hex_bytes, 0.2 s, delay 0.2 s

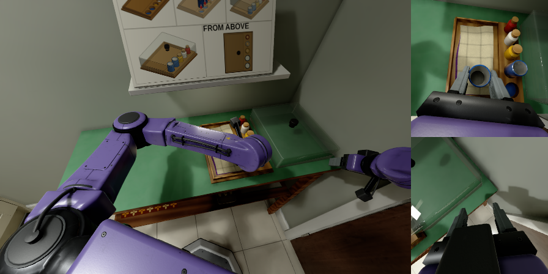R 494 493 282, 18 84 51, 95 0 -33, 60. L 103 483 345, -5 79 61, 100 0 8, 45. Base. Head 19 50. Camera 583, 0 77 64, 100 0 0

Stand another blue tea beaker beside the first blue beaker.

8008008008008008005CC7CC9D68337E47FC8379CD800800800800800
